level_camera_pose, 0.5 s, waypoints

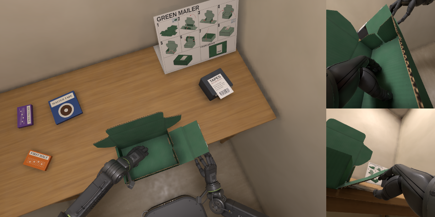R 153 964 100, -48 44 76, 16 -81 57, 37, tips 13 25 105, 17 69 108, 3 80 106, -11 83 102, -23 82 89. L -107 974 100, 0 100 0, -70 1 -72, 62, tips 12 0 105, 16 -74 105, 3 -76 105, -11 -79 102, -23 -80 90. Base. Camera 1788, 0 94 34, 100 0 0
R538741275452544576516419557037t500500500i500500500m500500500r500500500l500500500 L473743275500600500430501428062t500500500i500500500m500500500r500500500l500500500 B500500500

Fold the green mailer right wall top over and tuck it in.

R523725269458567561492430571069t499474500i502514494m500498500r500496500l500498501 L473746274499600499430498429065t501500500i502496500m500498501r500501500
